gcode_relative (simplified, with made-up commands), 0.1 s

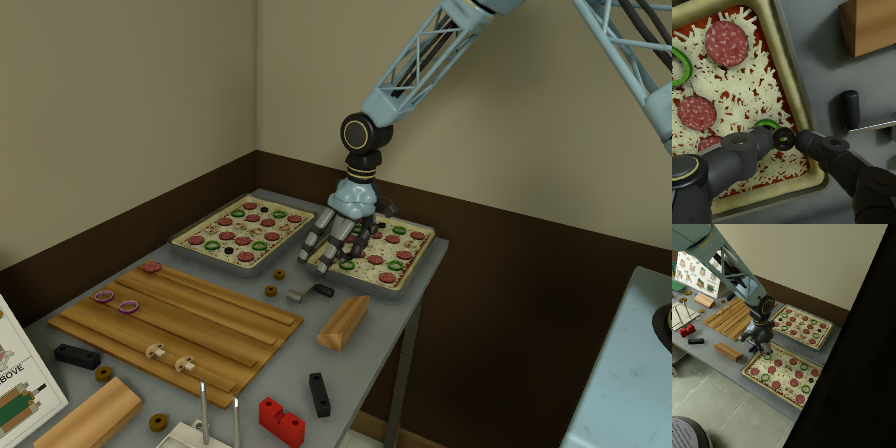R 693 -220 959, 2 3 -100, 16 99 3, 17, tips 0 -22 176, 30 113 166, 0 19 178, -30 112 166. Camera 175 573 1515, 51 -72 -46, -79 -61 8

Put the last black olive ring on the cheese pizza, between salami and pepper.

G91 G1 X-6.9 Y-7.7 Z-4.4 A0.4 B-0.1 C-0.4 S2.6
